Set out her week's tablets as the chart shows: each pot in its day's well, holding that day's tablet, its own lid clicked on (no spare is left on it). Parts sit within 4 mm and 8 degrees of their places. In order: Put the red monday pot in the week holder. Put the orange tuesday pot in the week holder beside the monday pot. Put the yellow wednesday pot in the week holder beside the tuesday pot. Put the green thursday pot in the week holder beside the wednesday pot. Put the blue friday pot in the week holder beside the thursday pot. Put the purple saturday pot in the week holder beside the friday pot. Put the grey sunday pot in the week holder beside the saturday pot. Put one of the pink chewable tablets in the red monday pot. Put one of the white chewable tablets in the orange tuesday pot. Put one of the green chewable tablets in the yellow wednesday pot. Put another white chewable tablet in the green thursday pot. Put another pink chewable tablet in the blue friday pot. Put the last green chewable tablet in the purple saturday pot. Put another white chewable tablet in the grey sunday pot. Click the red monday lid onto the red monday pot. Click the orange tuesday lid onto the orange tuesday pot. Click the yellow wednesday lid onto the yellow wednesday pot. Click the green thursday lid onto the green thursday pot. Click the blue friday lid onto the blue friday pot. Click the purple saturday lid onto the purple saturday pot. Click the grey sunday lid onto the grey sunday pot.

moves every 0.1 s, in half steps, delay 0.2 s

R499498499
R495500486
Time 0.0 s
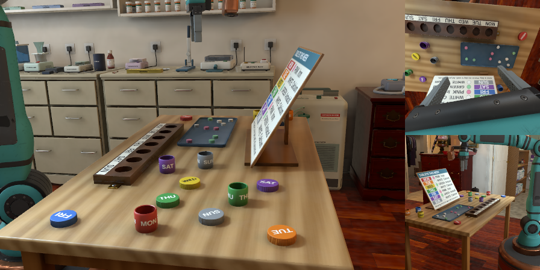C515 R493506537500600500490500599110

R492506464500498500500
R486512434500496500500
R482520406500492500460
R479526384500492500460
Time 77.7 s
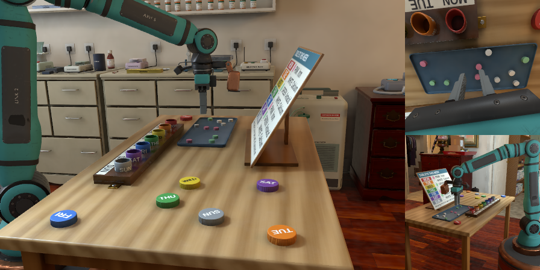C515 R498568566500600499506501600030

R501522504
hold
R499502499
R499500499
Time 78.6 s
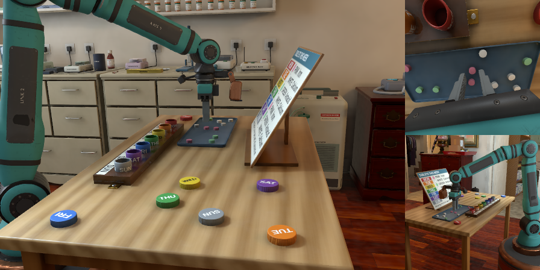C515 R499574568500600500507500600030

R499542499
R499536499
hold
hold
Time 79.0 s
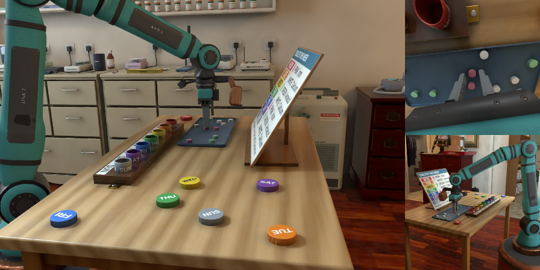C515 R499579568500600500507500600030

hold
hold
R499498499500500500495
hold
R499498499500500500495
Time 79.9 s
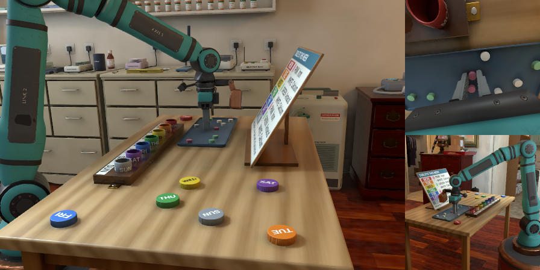C515 R499580568500600500507500600017

hold
hold
R499498499
hold
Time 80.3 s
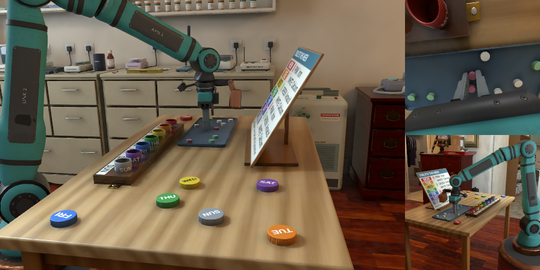C515 R499580568500600500507500600017

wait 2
R499476499
R499452499
R493418498
R483400496
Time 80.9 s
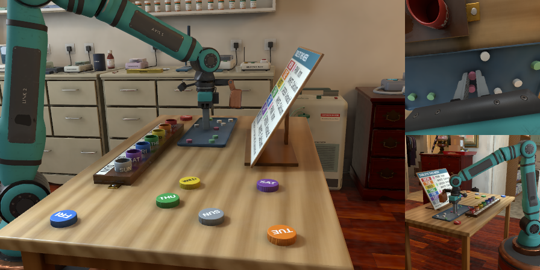C515 R499578568500600500507500600017

R455404492
R421424487
R390454483
R374478479
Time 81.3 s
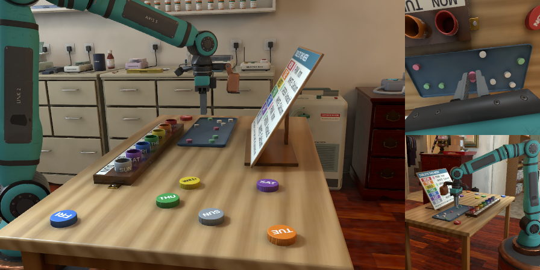C515 R494564567500600500507500600017

R374498479
R386512481
R419522487
R449528492
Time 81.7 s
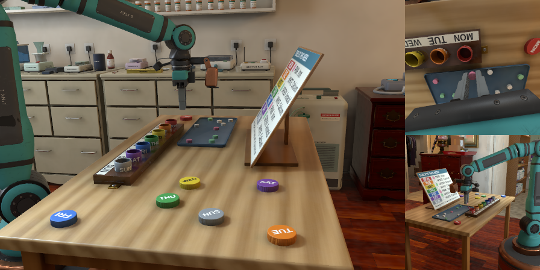C515 R475562564500600500507500600017

R475522496
hold
hold
R499498499
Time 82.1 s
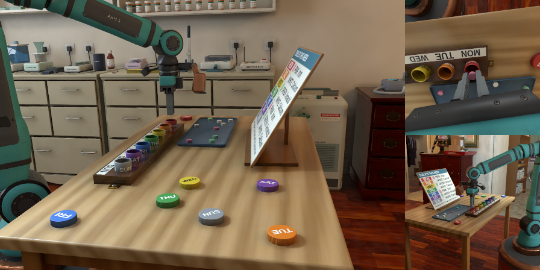C515 R469566563500600500507500600017

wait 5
R499510499
R499520499
R499526499
R500522500
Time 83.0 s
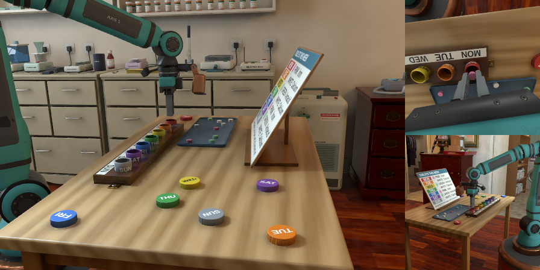C515 R469568563500600500507500600017

R500514500
hold
hold
hold
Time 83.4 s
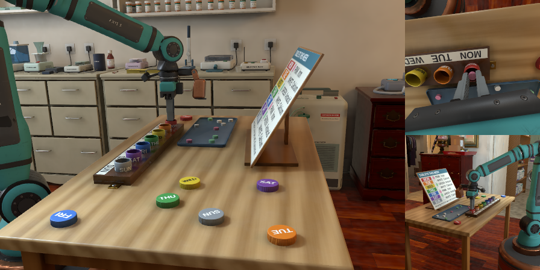C515 R469571563500600500507500600017

hold
R499498499500500500510
R499498499500500500508
hold
hold
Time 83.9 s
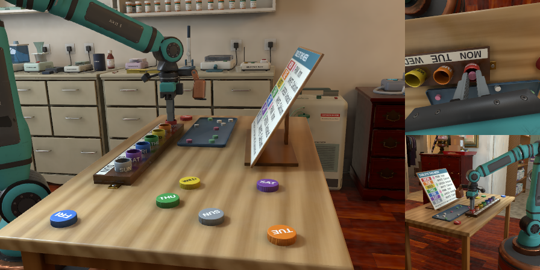C515 R469571563500600500507500600027

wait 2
R501476501
R510456508
R536442525
R567446545500500500506
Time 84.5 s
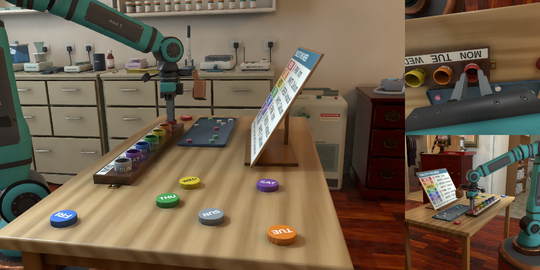C515 R469570563500600500507500600025

R596458562
R612472574
R619484579
R622496581
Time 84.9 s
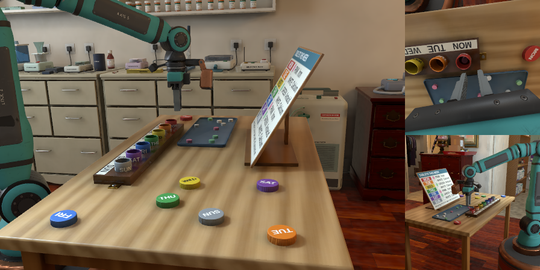C515 R479562570499600500507500600025

R623506580
R619518579
R600536566
R575554551
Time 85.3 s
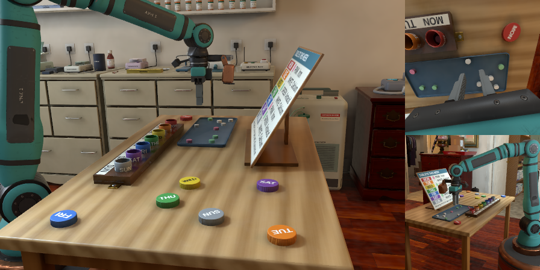C515 R499561583499600500507500600031

R545560529
R523552514
R507536505
R500520500
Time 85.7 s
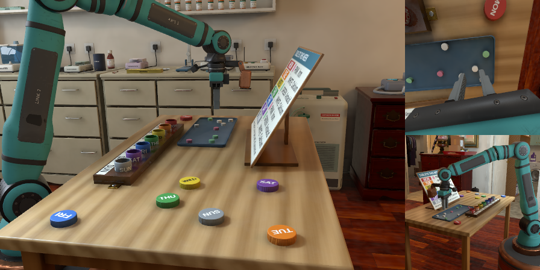C515 R510568591499600500507501600031

hold
hold
hold
R499498499
